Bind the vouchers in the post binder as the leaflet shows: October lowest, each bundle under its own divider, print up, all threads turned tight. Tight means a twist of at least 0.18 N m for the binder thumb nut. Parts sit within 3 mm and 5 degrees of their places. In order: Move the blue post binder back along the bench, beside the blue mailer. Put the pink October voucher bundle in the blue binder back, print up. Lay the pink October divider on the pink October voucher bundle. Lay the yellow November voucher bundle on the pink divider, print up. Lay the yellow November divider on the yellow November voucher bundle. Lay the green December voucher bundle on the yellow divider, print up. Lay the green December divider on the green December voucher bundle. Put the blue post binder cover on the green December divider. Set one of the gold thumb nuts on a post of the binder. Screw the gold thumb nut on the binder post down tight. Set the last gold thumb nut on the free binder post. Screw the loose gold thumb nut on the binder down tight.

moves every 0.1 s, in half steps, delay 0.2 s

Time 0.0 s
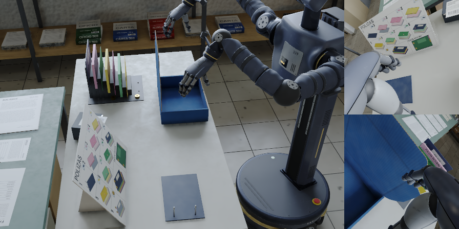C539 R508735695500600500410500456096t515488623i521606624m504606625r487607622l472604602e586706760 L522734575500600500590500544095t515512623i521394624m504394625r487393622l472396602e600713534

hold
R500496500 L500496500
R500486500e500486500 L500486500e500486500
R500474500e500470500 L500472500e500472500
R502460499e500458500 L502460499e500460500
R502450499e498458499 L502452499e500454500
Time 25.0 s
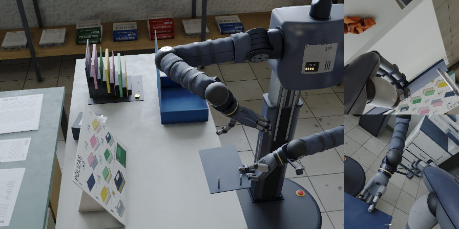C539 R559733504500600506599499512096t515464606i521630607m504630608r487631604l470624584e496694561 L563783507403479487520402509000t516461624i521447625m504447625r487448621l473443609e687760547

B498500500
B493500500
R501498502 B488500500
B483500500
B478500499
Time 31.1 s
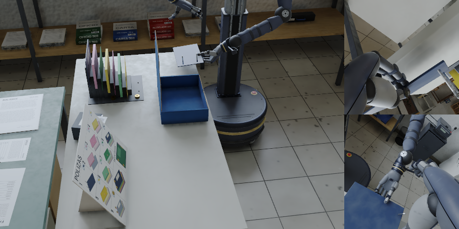C539 R517749759501600506599499510096t515464606i521630607m504630608r487631604l470624584e471709824 L539803752402482491517402505000t515460624i521447625m505446626r488447622l473443609e658756786

R512568486 L501526502499498490500
R528564477500498500500 L502518499500498485500e497482470
R535556472e495484451 L502514499501498483500e497480470
R532546475e505516463 L501510502501498483500e495488483
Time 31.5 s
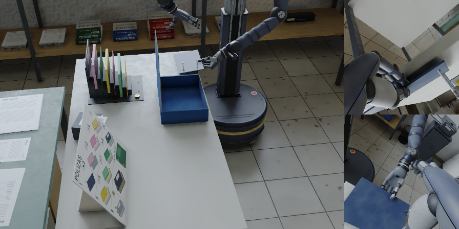C539 R515764759500600506599499511096t515464606i521630607m504630608r487631604l470624584e471708824 L539812752401486491513401505000t515460624i521447625m505447626r488447622l473443609e654758790

R528536481 L501510502500496485500t502477490i500511495m499508496e494498495
R518520490 L500506500499496490500t500492498i500504499m500503499r500501500
R507506496 Lt500501500i499500500m500499500r500499500l500499500
Lt500503500i499499500m501498500r500498500l500498500
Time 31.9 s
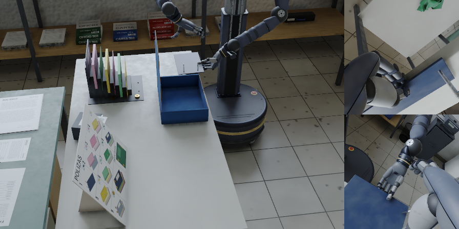C539 R522775754500600507599499512096t515464606i521630607m504630608r487631604l470624584e471709815 L539815751401498489501400505000t515459624i521446625m505446626r488446622l473443609e653756786

Lt500504499i500498499m501497499r500496500l500496500
Lt500504499i500497499m501496499r500496500l500495500
Lt500507500i500493499m500492499r500493500l500494500
Li500492500m499494500
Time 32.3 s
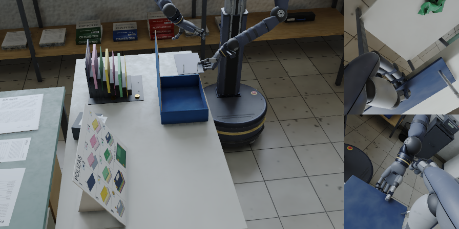C539 R523776753500600506599499512096t515464606i521630607m504630608r487631604l470624584e472711815 L539816751401500488499400505005t515463624i521443625m506443626r488443622l473440609e653756786

Li500496501
Lm499500500
L504500501t500504500i500498500m499497500r500496500l499496500
L524500503501500498500
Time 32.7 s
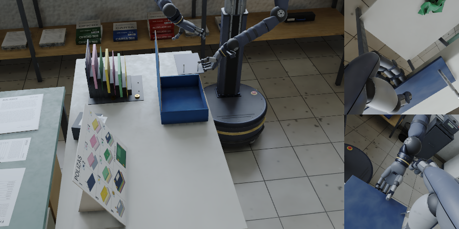C539 R523776753500600506599499512096t515464606i521630607m504630608r487631604l470624584e472711815 L539816751401500488499400505017t515469624i521436625m505437625r488437622l473435609e653756786

L546498507502500493500
L564492505504498493500
L576484502504496493500e575518532
L587474498502492493500e582522548
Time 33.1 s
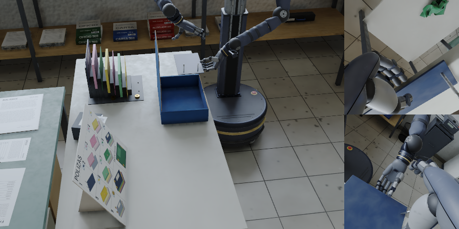C539 R523776753501600506599499512096t515464606i521630607m504630608r487631604l470624584e472711815 L544816752401503488497400504023t515472624i521434625m504434625r488434622l472431609e658757788

R500504500 L595466496503490495500e587516551
R501520502 L600462492503488495500e583512558
R502538501 L600462492503488495500e573512568
R500550500 L601462494503488497500e567508569
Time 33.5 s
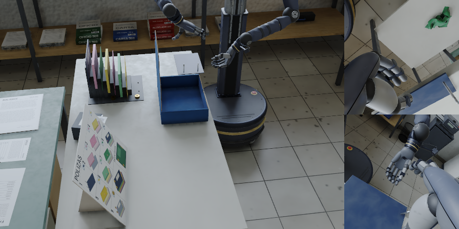C539 R523776753501600506599499512096t515464606i521630607m504630608r487631604l470624584e472711815 L562811752402509483491400501023t515472624i521434625m504434625r488433622l472431609e675761796

R500552500 L600462492501488498500e566498559
R500550500 L600462492501488496500e569484542
R500550500 L600462492503486495500e565482541
R500548500 L600462492503486495500e560482544
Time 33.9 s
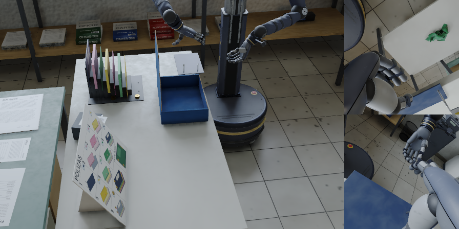C539 R523786754501600506599499512096t515464606i521630607m504630608r487631604l470624584e474718815 L585803750404513474487401498023t515472624i521434625m504434625r488433622l472431609e690762810

R500542500 L599464495503488497500
R500526500 L596464493503488497500
L590464493503488495500
L574472494501492496500
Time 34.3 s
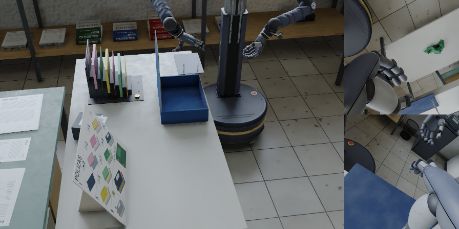C539 R523796753501600506599499512096t515464606i521630607m504630608r487631604l470624584e477724815 L606795749408518465483402494023t515472624i521434625m504434625r488433622l472431609e704757819

L555480496501494498500
L529488498
hold
L499500498
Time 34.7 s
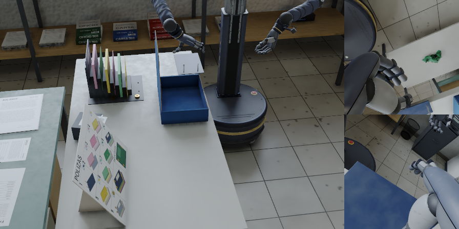C539 R523797753500600506599499512096t515464606i521630607m504630608r487631604l470624584e478725815 L623789747411521460481402492023t515472624i521434625m504434625r488433622l472431609e715750823

hold
R500504500 L500500500
R500522500
R499544498500502500500
